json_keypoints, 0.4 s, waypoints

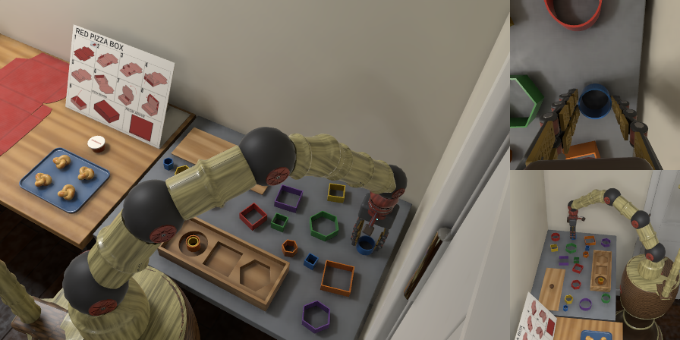R 517 -512 39, -1 1 -100, -13 -99 -1, 50. Base. Camera -272 -452 1253, 59 21 -78, 34 -94 0
{"arm": {"points": [517.5, -513.5, 159.3, 521.3, -477.9, 39.6, 512.1, -547.1, 39.0]}, "base": [0.0, 0.0, 0.000]}

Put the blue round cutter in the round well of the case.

{"arm": {"points": [515.7, -508.3, 194.8, 519.0, -475.3, 75.1, 510.6, -539.0, 74.6]}, "base": [0.0, -0.1, 0.000]}
